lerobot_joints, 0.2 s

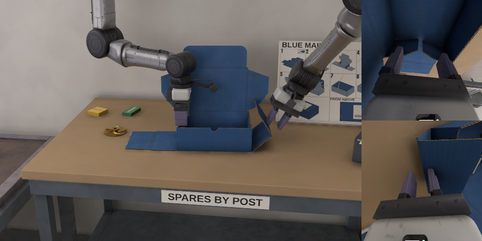R joints -10 66 -62 104 69 -31 1, 99 -335 75, -18 42 -89, -34 82 46, 29. L joints 2 9 -100 99 1 -89 32, -11 -61 87, -1 -1 -100, -93 -37 1, 77. Torso joints 610. Base. Camera -1282 -699 622, 83 42 -36, 45 -89 -1
{"right_j1.pos": -10.0, "right_j2.pos": 66.5, "right_j3.pos": -62.4, "right_j4.pos": 104.2, "right_j5.pos": 68.8, "right_j6.pos": -31.3, "right_j7.pos": 0.9, "right_grip.pos": 31, "left_j1.pos": 2.1, "left_j2.pos": 8.9, "left_j3.pos": -100.4, "left_j4.pos": 98.8, "left_j5.pos": 0.7, "left_j6.pos": -89.3, "left_j7.pos": 32.0, "left_grip.pos": 82, "t1.pos": 609.8, "forward.pos": 0.0, "left.pos": 0.0, "turn_left.pos": 0.0}

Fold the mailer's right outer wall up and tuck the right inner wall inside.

{"right_j1.pos": -14.8, "right_j2.pos": 65.7, "right_j3.pos": -58.8, "right_j4.pos": 111.8, "right_j5.pos": 43.0, "right_j6.pos": -36.7, "right_j7.pos": 23.7, "right_grip.pos": 61, "left_j1.pos": 2.2, "left_j2.pos": 9.4, "left_j3.pos": -100.2, "left_j4.pos": 97.6, "left_j5.pos": 0.8, "left_j6.pos": -88.0, "left_j7.pos": 32.0, "left_grip.pos": 83, "t1.pos": 608.7, "forward.pos": 0.0, "left.pos": 0.0, "turn_left.pos": 0.0}
